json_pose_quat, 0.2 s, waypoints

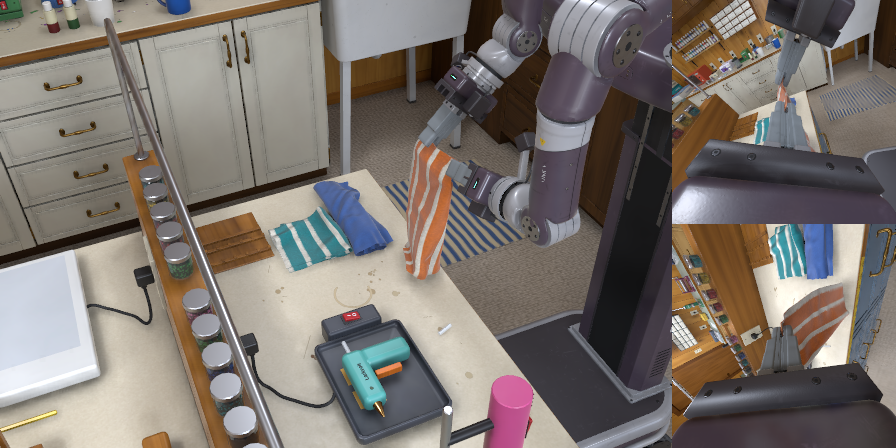R 410 -33 1058, 69 1 -72, -72 -2 -69, 3. L 408 65 1055, 11 -97 -23, -82 4 -58, 3. Base. Camera 922 925 1780, -25 -72 -64, -93 36 -4
{"right": {"position": [0.410, -0.033, 1.058], "rotation": [0.264, -0.662, 0.650, -0.264], "gripper": 0.003}, "left": {"position": [0.408, 0.065, 1.055], "rotation": [0.248, 0.394, -0.677, 0.571], "gripper": 0.003}, "base": [0.000, 0.000, 0.000]}

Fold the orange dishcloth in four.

{"right": {"position": [0.401, -0.034, 1.062], "rotation": [0.266, -0.661, 0.650, -0.266], "gripper": 0.000}, "left": {"position": [0.399, 0.064, 1.059], "rotation": [0.243, 0.394, -0.677, 0.572], "gripper": 0.004}, "base": [-0.026, 0.000, 0.000]}
